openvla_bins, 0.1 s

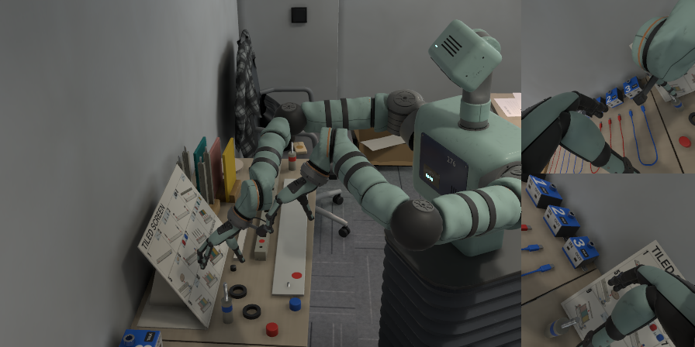R -96 222 1544, 4 87 49, -99 12 -12, 81, tips 13 -10 103, 18 89 104, 3 90 105. L 67 108 1382, 5 87 49, 94 -20 27, 81, tips 13 10 103, 18 -89 104, 3 -90 105. Base. Camera 1146, -4 -87 -49

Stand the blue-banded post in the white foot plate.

128 133 130 128 128 128 255 128 132 129 128 124 129 128 123 128 128 128 128 128 128 128 255 128 128 128 128 128 128 128 128 128 128 128 128
